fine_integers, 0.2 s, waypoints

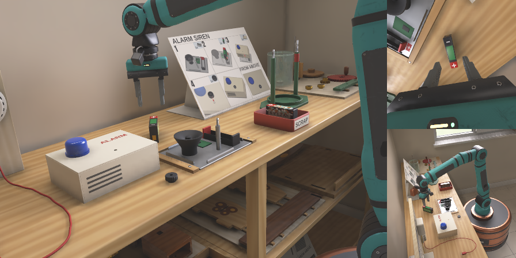R 701 -1 111, 0 0 -100, 81 59 0, 52. Camera 84 771 358, 50 -80 -33, -86 -51 -6
70107,-77,11070,-14308,-27963,32,5154

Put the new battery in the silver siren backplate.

70109,-66,10445,-14297,-27965,18,5154
